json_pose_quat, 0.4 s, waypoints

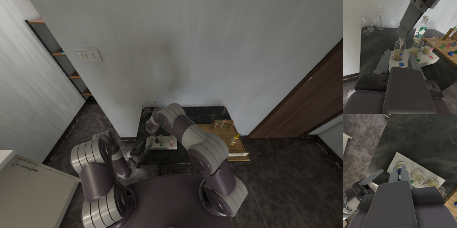R 484 107 147, 29 20 -94, 57 -82 0, 11. L 426 142 103, 85 -50 -18, -50 -86 -1, 50. Base. Head -6 49. Camera 21 -6 892, 66 -7 -75, -10 -100 0
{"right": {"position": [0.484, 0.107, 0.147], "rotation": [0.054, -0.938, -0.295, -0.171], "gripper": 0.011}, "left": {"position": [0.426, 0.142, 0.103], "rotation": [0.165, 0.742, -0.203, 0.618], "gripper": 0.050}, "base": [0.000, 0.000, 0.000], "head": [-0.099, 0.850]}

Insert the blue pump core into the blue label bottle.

{"right": {"position": [0.484, 0.107, 0.146], "gripper": 0.034}, "left": {"rotation": [0.164, 0.742, -0.204, 0.618]}, "base": [0.000, 0.000, 0.001], "head": [-0.090, 0.848]}
